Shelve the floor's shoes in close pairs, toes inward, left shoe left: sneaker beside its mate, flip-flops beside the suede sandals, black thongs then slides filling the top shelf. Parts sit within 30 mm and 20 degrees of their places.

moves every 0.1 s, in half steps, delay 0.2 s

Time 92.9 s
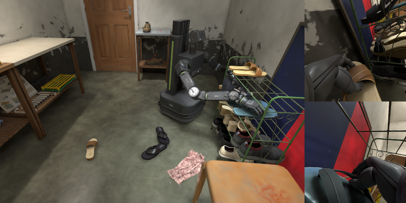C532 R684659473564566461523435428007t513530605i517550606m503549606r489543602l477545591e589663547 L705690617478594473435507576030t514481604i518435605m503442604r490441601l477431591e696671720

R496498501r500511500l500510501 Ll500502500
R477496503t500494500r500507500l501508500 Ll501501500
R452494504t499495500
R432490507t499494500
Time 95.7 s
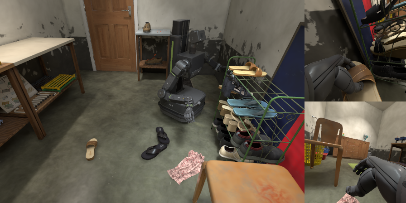C532 R578704506522570432439455434041t513512604i517566606m503567606r489567602l477569592e529695602 L705690617478594473435507576030t514481604i518435605m503442604r490441602l477430591e696671720

R424594569511542494500e522510581 Lr500503499
R428594571511542494500e525506574
R430594569511540494500e524504567
R433590567509538493500e524502557
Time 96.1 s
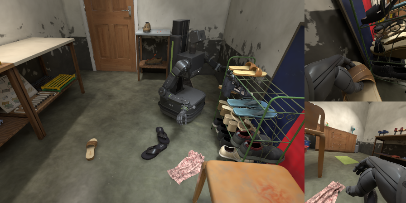C532 R564720517508574433423461449041t513512604i517566606m503567606r489567602l477569592e531697617 L705690617478594473435507576030t514481604i518435605m503442604r489441601l477431591e696671720

R436586565509536495500e522502548
R446572554508530497500 Ll501502500
R459554542506524498500
R475532527
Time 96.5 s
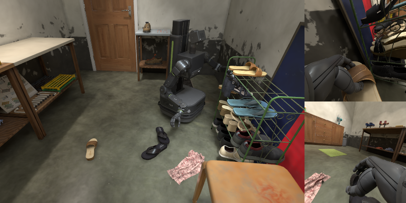C532 R552736529496577436412467466041t513512604i517566606m503567606r489567602l477569592e535698628 L705690617478594473435507576030t514481604i518435605m503442604r489441601l477431591e696671720

R489514511502508499500
hold
R500500500
hold
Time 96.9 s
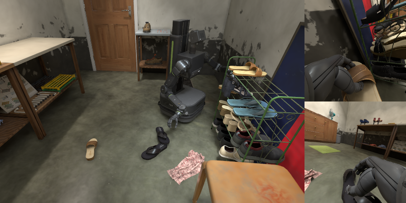C532 R548741533491578438409468473041t513512604i517566606m503567606r489567602l477569592e538698631 L705690617478594473435507576030t514481604i518435605m503442604r489441601l477431591e696671720

B499500500
Ll500502501 B491500501
B477501501
B462502502
R498498501 Ll500501500 B451503503
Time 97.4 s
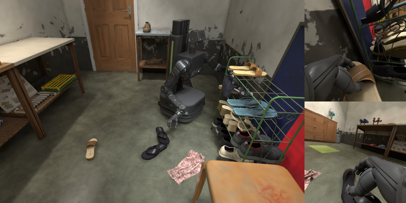C532 R547742534491578439409468473041t513512604i517566606m503567606r489567602l477569592e537698632 L704690618478594473435506576030t514481604i518435605m503442604r489441601l477431591e695671721

Ll501500500 B446503503
B447503502
Ll500501500 B454503502
Ll500501500 B465502502
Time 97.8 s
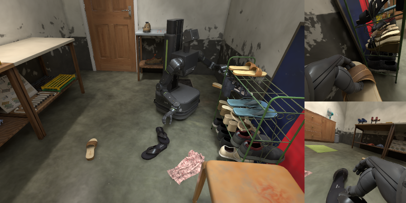C532 R534741548491578438409468472041t513512604i517566606m503567606r489567602l477569592e523698646 L691690633478594472434507575030t514481604i518435605m503442604r489441601l477431592e681671735

B480501502
hold
Lt499493499
hold
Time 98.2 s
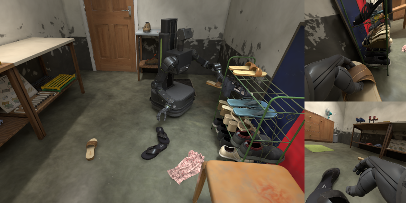C532 R523741559492578438410468472041t513512604i517566606m503567606r489567602l477569592e512698656 L680689645478594472434507575030t514481604i518435605m503442604r489441601l477430591e669671747

hold
hold
R484520499498500501500
R472542499496500501500
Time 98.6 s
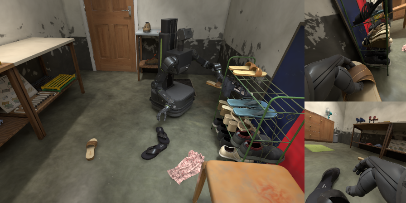C532 R524741559492578438410468472041t513512604i517566606m503567606r489567602l477569592e513698656 L680690645478594472434507575030t513481603i518435605m503442604r489441601l477430591e669671747

R462572499491498505500
R463592501488498507500
R473604498489498506500e506512462
R488602494492498503500e505512441
